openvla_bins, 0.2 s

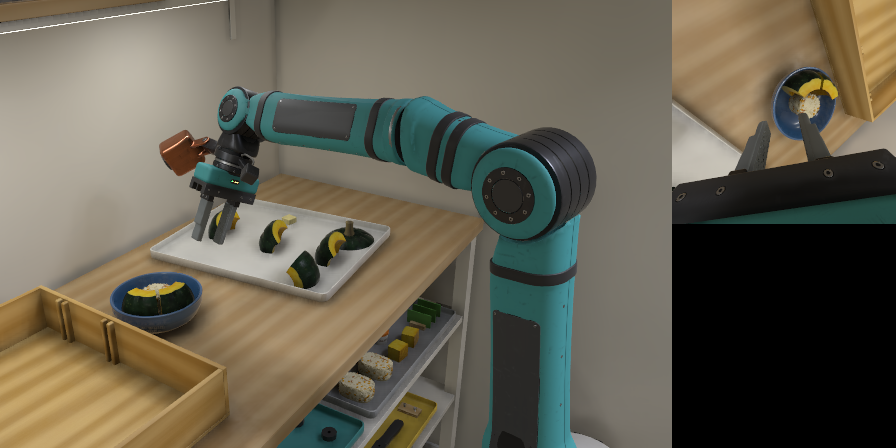R -226 20 1204, -32 94 11, -67 -15 -72, 37. Base. Camera 668, 1 -91 -42

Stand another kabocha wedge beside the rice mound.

165 118 153 116 170 152 85 128 128 128
